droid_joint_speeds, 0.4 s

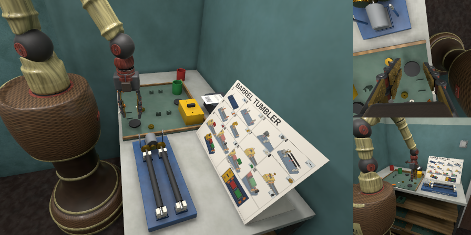R joints 28 -2 36 114 0 31 65, 393 -197 115, 1 -1 -100, -100 5 -1, 51. Torso joints 267. Base. Camera 448 -859 604, 17 77 -62, 98 -18 4

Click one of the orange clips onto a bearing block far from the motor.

[-0.51, -0.26, 0.06, 0.33, -0.01, -0.13, 0.66, 0.61, 0.000, 0.000, 0.000, 0.000]
